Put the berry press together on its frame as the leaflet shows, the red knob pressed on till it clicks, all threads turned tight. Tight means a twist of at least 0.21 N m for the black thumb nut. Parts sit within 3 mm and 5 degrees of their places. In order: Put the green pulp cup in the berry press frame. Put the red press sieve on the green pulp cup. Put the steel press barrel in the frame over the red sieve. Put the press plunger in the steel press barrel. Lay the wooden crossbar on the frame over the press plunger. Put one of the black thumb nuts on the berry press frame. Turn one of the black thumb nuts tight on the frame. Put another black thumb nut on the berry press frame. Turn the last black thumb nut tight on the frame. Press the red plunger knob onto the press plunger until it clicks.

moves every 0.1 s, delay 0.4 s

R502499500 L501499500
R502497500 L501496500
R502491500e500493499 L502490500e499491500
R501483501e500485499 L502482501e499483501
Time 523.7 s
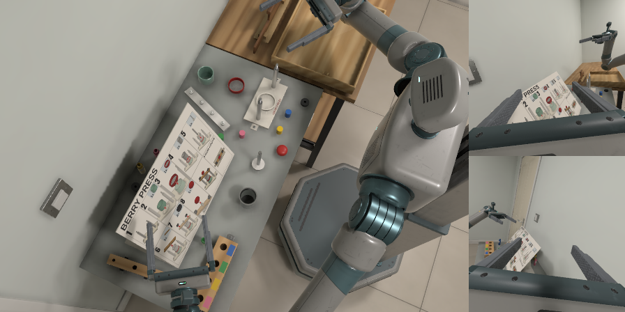C569 R525751439414509449448484584128e602818512 L462781314485507599599502515128e536832240

R501473501e499476500 L502473501e499475500
R502468501e497470501 L502468501e497471499
R502469500e497470501 L501468500e497471499
R501472500e499474500 L501472500e498473500
R501474500e500476499 L501474500e499475501
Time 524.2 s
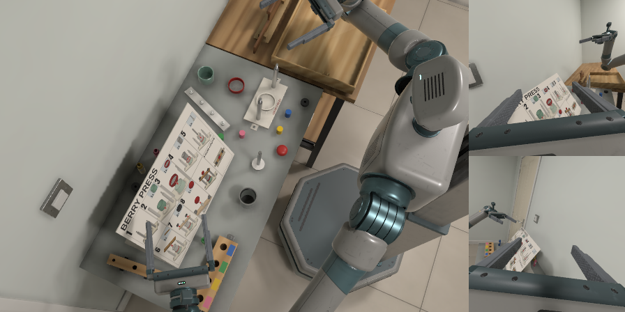C569 R525747438414509449448484584128e601815512 L462777314485507599599501515128e535829240

R502473501e500476499 L502473500e500474500
R502473501e500475499 L502472500e499474500
R502475501e501477499 L502474501e500475500
R502480500e504482498 L502480501e501478502
R502488500e504490498 L501488501e502486502
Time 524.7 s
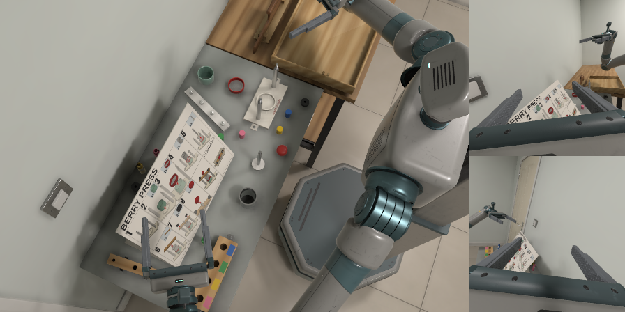C569 R525735438414509449448484584128e600803512 L462765314485507599599501515128e535817239

hold
hold
hold
hold
L502498500
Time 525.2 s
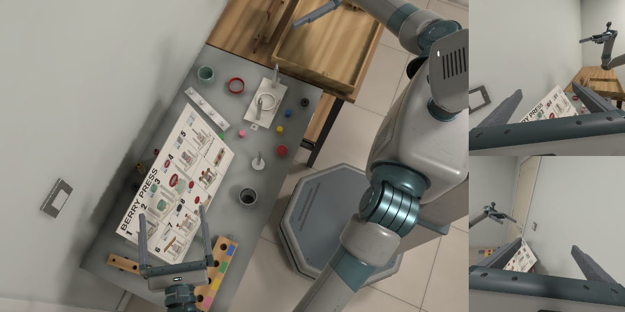C569 R525726438414509449448484584128e601793512 L462756314485507599599502515128e536807240

hold
B499506496
B498517489
B496530479
B494542472
R499498494 B493552466
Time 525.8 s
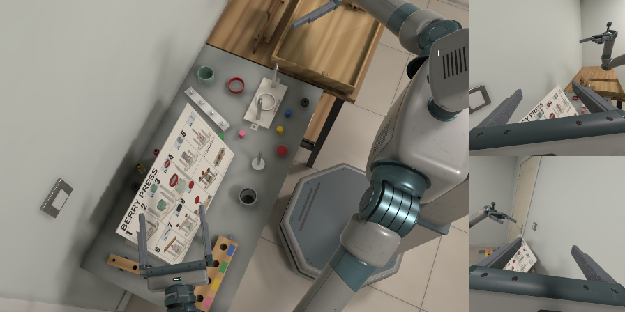C569 R525726438414509449448484584128e602793512 L462756314485507599599501515128e536807240

B493558461
B493562457
B493563457
B493561458
B493556462
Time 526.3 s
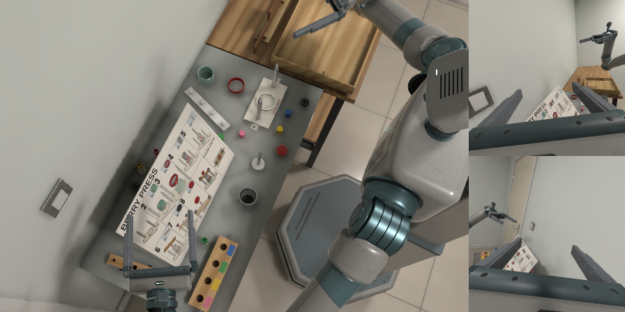C569 R527726430411508456455484588128e608793497 L454756311493507600600502507128e521807231

B494549467
B495539473
B496527481
B498514490
hold
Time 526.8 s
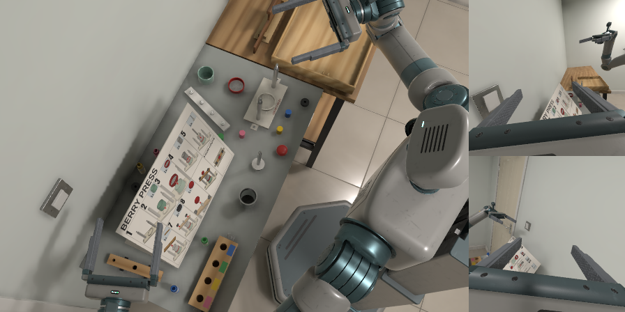C569 R527726413405509470469484594128e619793467 L436756307509507599600501491128e491807218

hold
hold
hold
hold
hold
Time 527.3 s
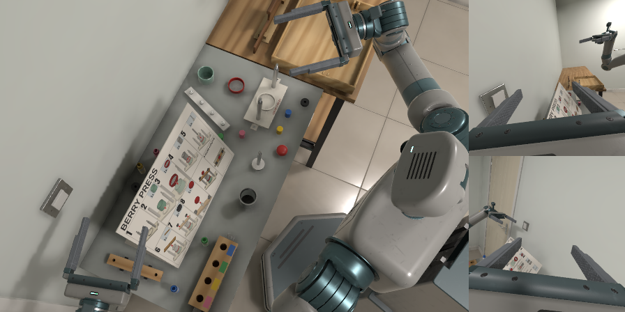C569 R527726407403509476475484596128e622793455 L430756307515507599599501485128e479807214

hold
hold
R498507504499501500460
R493516508499502499460
R486529514499504496470
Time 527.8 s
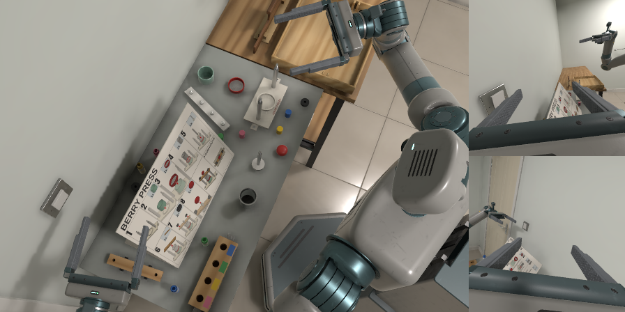C569 R527726408403509476475484596128e621793456 L430756307515507599599501485128e479807215

R481539519499508494500
R477549524500512490500
R475555527500516488500
R474558529500518486500
R474560530499519485500
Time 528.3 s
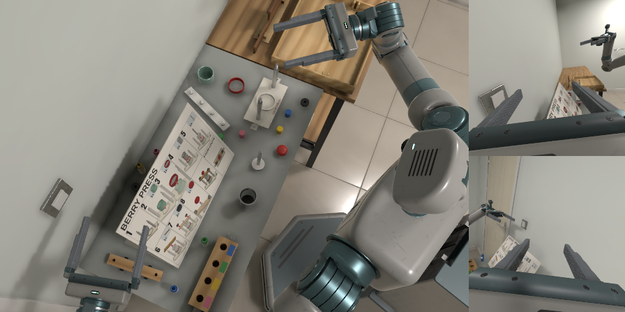C569 R525731410403510478477485596088e622797454 L430756307515507599599501485128e479807215

R475560530498519485500
R476560530497519485500
R476560529496519485500
R477560529496519484500
R477560528495519484500
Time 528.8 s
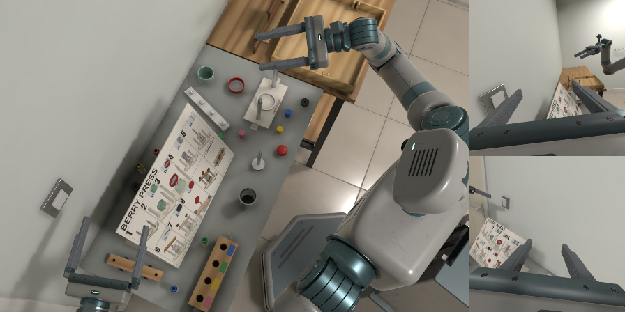C569 R513755422404527499496489599077e620805449 L430756307515507599599501485128e479807215

R478559528494518485500
R478560528493518485500
R478560527493518485500
R478560526492518485500e475496496
R479559526492518486500e479484505
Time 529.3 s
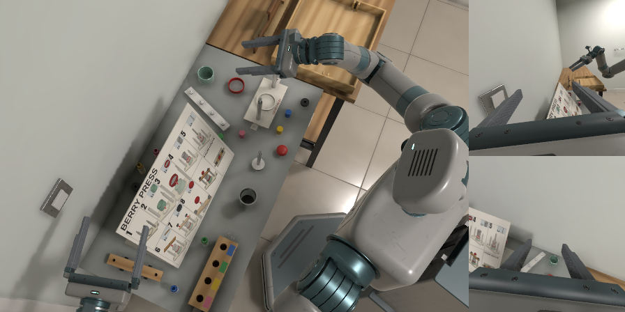C569 R502781435416549522522493597077e611811443 L430756307515507599599501485128e479807215

R479558527492516488500e481485505
R479558526492513490500
R478556523494508494500
R478552521496504497500
R481546518497502499500
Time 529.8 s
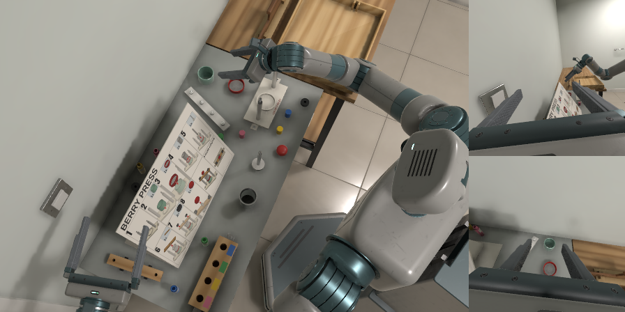C569 R491808446437569535545496589077e601812439 L430756307515507599599501485128e479807214

R484539515
R488530511498500500500
R492522507
R496512504
hold
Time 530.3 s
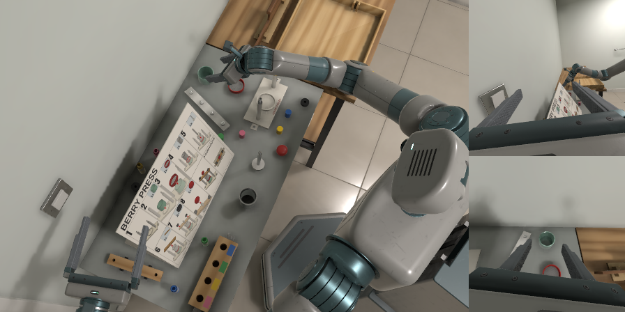C569 R481833456449578536556499583077e595813437 L430756307515507599599501485128e479807214

hold
hold
hold
hold
R501498500
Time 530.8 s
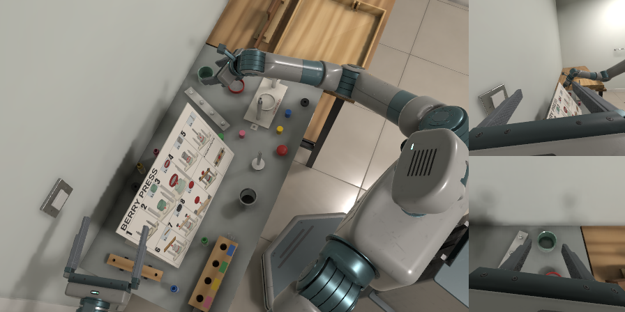C569 R478842460449579534556500583077e594814435 L430756307515507599599501485128e479807214

R502497500
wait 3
R498504502
R495509504
R492514506
R490517508
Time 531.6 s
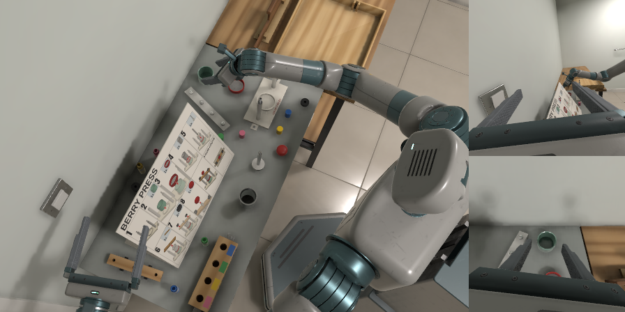C569 R478842460449579534556500583077e594814435 L430756307515507599599501485128e479807214

R489518508
R490516507
R492512505
R495509504
hold
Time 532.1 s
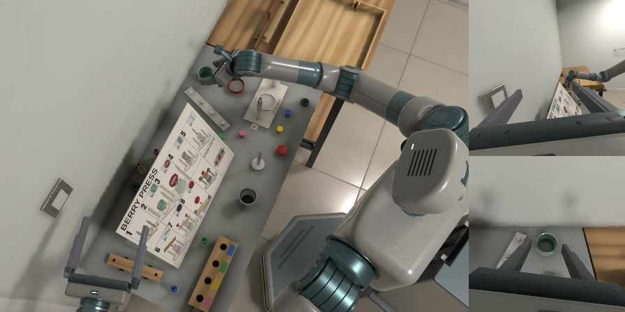C569 R474847462449579534556500583077e592815434 L430756307515507599599501485128e479807214

hold
hold
R501499500499500500460
R501499500499500500460
R501499500500500500460
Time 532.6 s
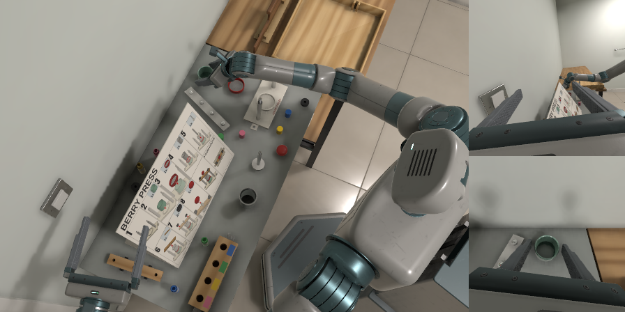C569 R471852464449579534556500583077e589815432 L430756307515507599599501485128e479807214

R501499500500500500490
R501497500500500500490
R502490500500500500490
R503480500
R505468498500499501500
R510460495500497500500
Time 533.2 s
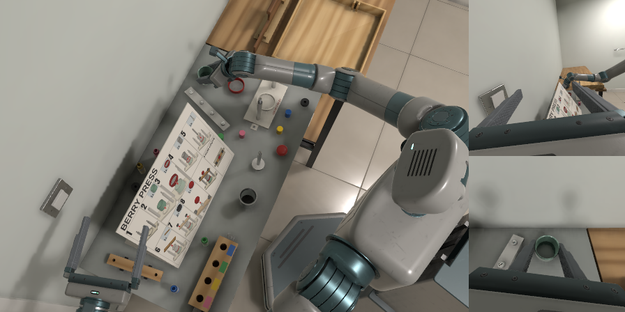C569 R471852464449579534556500583057e589815432 L430756307515507599599501485128e479807214

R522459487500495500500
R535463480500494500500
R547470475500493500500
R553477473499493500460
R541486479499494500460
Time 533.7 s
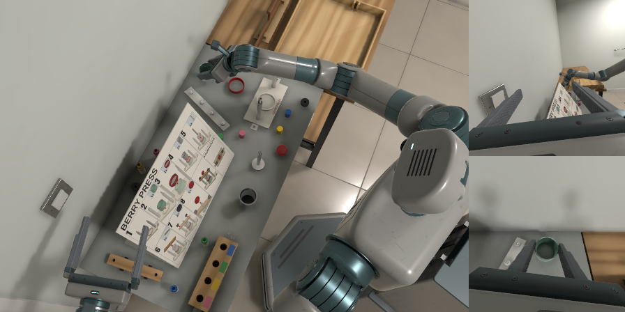C569 R473841463448579533554500584058e590812435 L430756307515507599599501485128e479807214

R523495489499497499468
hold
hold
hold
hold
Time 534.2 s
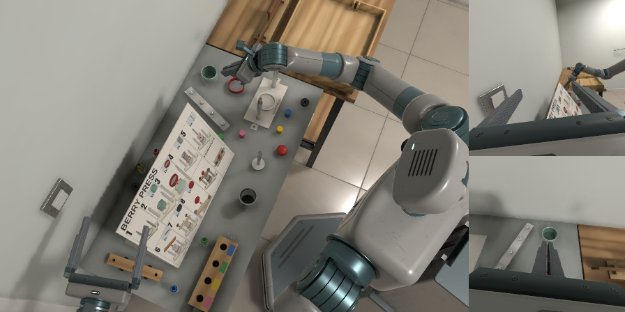C569 R491830453444578528546500589004e605812441 L431756307515507599599502485128e479807214

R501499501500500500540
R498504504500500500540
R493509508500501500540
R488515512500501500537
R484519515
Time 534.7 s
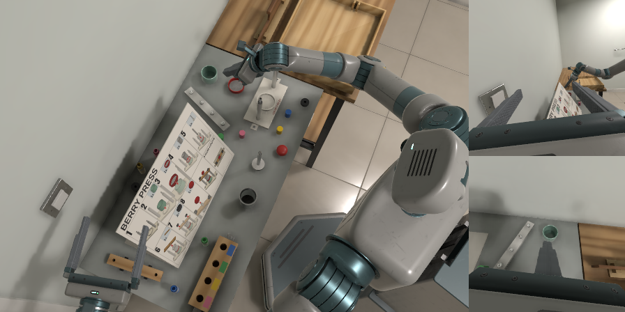C569 R491830453445579528546500589000e606812441 L430756307515507599599501485128e479807215

R482520515500501500500
R483519513500502501500
R486515510
R490511508
hold
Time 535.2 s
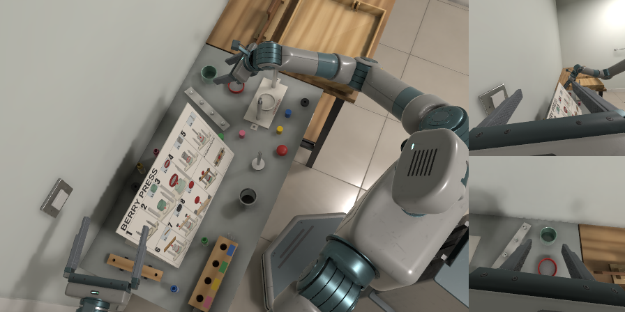C569 R487836457446579528547500589077e603812440 L430756307515507599599501485128e479807214

R498501502
hold
R501499500
hold
R501500500
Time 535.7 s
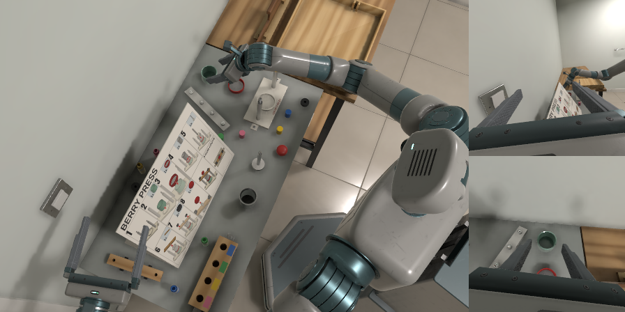C569 R481842461446579529548501588077e599813438 L430756307515507599599501485128e479807214

R498504502
R495509503
R491514505
R489517506
R488517507
R490515506
R492512504
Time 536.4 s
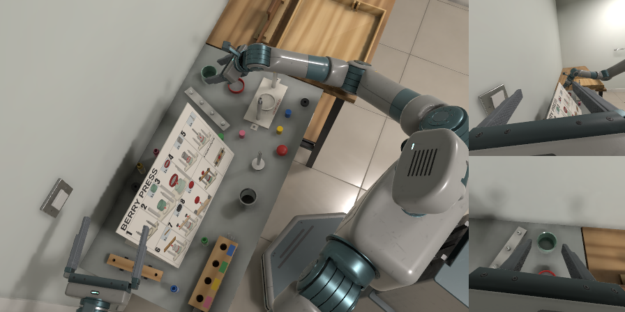C569 R480844462446579529548501588077e599813438 L430756307515507599599501485128e479807214

R495509503501500500500
R498505502
hold
hold
R501499500
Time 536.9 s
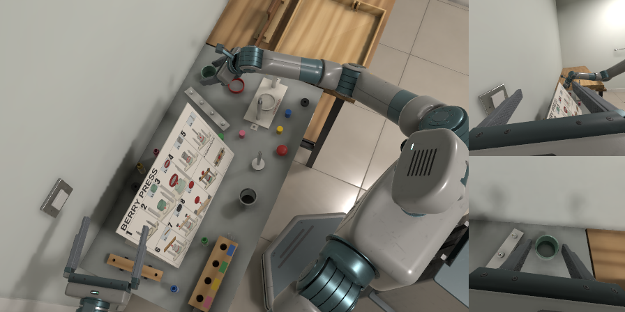C569 R475851464446579529548501588077e595814435 L430756307515507599599501485128e479807214

hold
R501499500500500500460
R501499500500500500460
R501499500500500500460
R501499500500500500490
R501497500500500500490
R502490500500500500490
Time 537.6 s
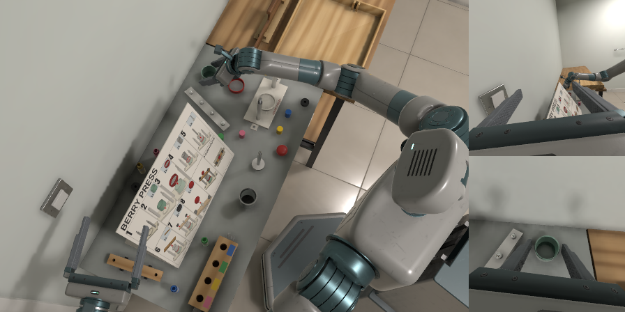C569 R474852465446579530548500588062e594814435 L430756307515507599599501485128e479807214

R502480500
R504468498
R508460495
R519458488500498500500
R532461480500496500500
R544469474500495500500
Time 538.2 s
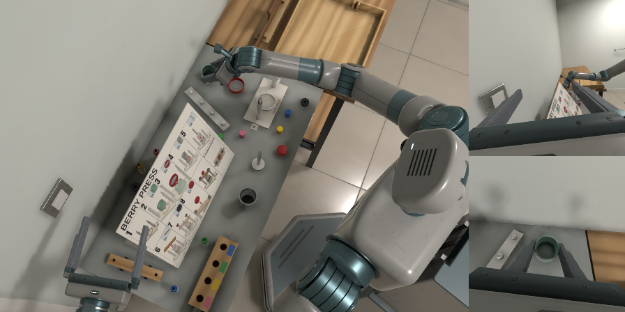C569 R474850465446579530548500588057e593813436 L430756307515507599599501485128e479807214

R551476470499495500500
R554482470499494500500
R556487470499494500500
R557491471499494499500
R558495472499494499500
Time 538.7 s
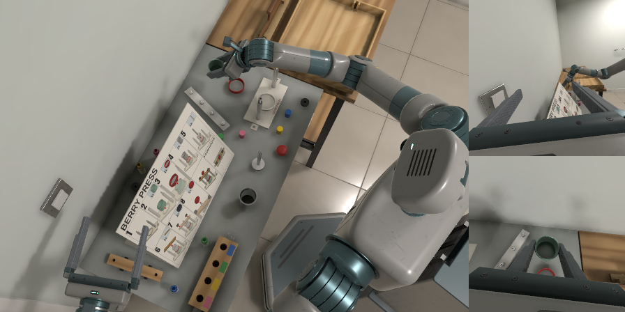C569 R483833458445579528545499589057e600810441 L430756307515507599599501485128e479807214

R558501475499494499500
R556509478500494500500
R546520483500494500500
R534529488499495500500
R519535493499496499500
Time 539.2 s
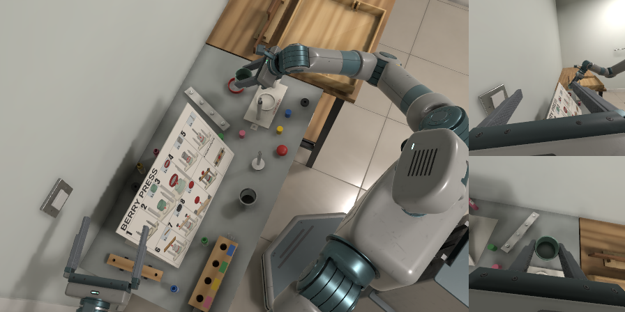C569 R506828445443579523537500593057e620812444 L430756307515507599599501485128e479807214

R509535497
R503530499500499500500
R502523500
R502513500
hold
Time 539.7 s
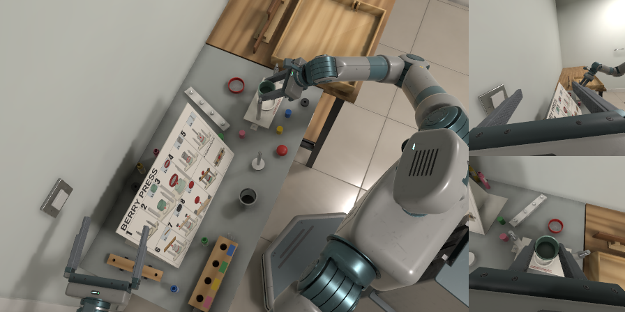C569 R524836438441579518530500595057e642813442 L430756307515507599599502485128e479807215

hold
hold
R501500500
R500501500
R501503500
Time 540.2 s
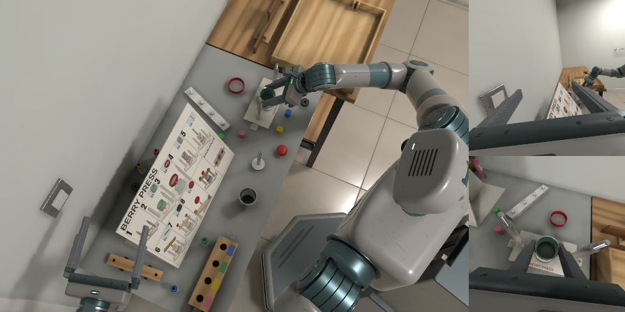C569 R525846438441579518529500596057e645816439 L430756307515507599599502485128e479807215

R501505500
R501507500
R501507500
R501506500
R501505500
hold
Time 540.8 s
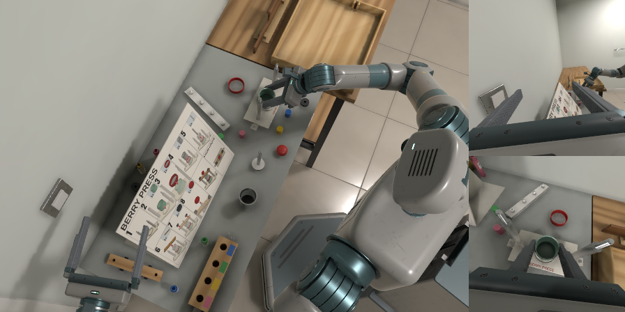C569 R525847438441579518529500596057e645817439 L430756307515507599599501485128e479807215

hold
hold
R502500500500500500516
hold
hold
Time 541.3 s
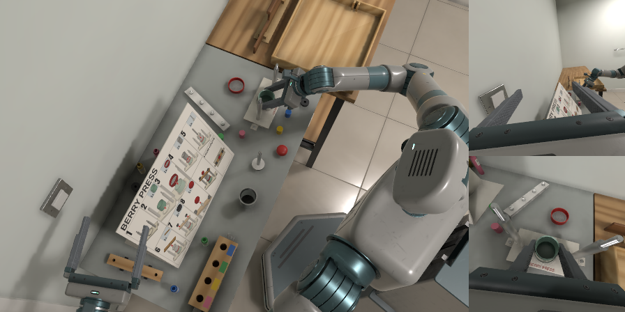C569 R525850438441579518529500596057e646818438 L430756307515507599599501485128e479807215

R501499500
R501494500
R501486500
R501474500
R501463500
R502454500499500499500
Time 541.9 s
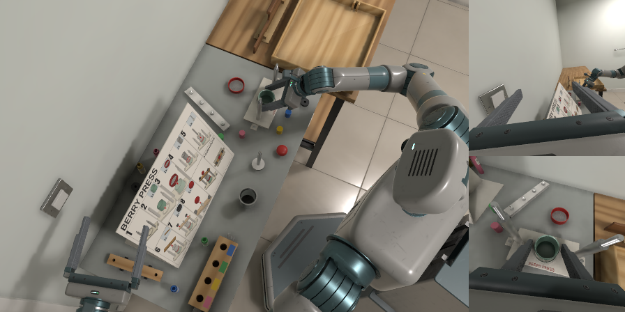C569 R525850438441579518529500596073e646818438 L430756307515507599599501485128e479807215

R502448500499501497500
R497449502499502496500
R488456505499502496500
R476472510498502496500
R465490517498502496500
